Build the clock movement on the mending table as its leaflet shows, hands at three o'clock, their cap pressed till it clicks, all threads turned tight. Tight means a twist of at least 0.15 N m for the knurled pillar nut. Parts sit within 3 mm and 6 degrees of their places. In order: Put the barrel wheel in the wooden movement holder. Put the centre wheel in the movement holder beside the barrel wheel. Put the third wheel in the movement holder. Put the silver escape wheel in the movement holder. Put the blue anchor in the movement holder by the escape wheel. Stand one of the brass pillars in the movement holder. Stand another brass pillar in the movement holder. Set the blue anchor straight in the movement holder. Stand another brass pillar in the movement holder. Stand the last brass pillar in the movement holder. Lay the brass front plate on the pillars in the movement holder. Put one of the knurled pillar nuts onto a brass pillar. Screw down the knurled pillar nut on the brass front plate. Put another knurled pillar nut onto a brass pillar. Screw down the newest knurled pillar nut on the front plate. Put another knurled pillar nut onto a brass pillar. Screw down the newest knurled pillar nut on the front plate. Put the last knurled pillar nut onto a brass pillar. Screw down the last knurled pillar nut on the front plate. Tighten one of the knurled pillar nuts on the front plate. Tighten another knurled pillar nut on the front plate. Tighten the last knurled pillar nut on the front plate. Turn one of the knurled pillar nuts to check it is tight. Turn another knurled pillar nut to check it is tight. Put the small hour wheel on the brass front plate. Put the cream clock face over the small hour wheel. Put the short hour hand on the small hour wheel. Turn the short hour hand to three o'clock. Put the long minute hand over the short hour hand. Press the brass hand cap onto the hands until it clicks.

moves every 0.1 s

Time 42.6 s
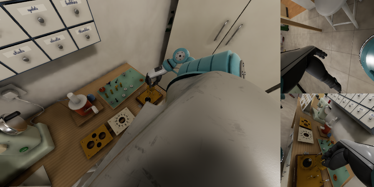C557 R518612339491599495400491498000t514538624i524553627m506553625e590585293 L451687172558577473581449529096t515512623i521394624m504394625e462596134

R500504500
R500503500
hold
hold
R500510500
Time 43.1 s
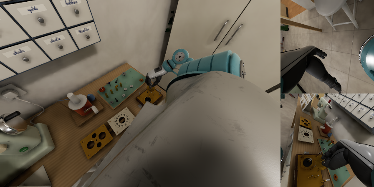C557 R518613339491599495400491498000t514538624i524553627m506553625e590586293 L451687172558577473581449529096t515512623i521394624m504394625e462596134

R500520500
R500526500501500500500
R500527500t502509497i498494497
R500527500
R500526501
